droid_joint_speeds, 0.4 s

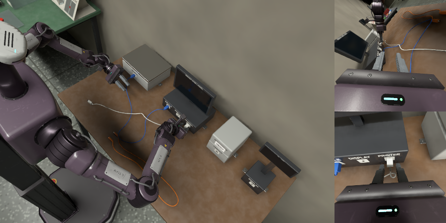R joints 32 53 -59 89 -15 -36 -100, 621 -283 864, 71 -1 -70, 0 -100 0, 30. L joints 67 40 -123 64 33 58 -155, 530 94 920, 1 -98 -20, -62 15 -77, 30. Torso joints 805. Base. Camera 37 -641 2069, 41 34 -85, 73 -68 8

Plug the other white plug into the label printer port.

[-0.05, 0.26, 0.16, 0.35, -0.34, 0.04, 0.28, 0.73, 0.48, 0.49, -0.48, 0.81, -0.37, -0.48, 0.08, 0.73, 0.000, 0.000, 0.000, 0.000]
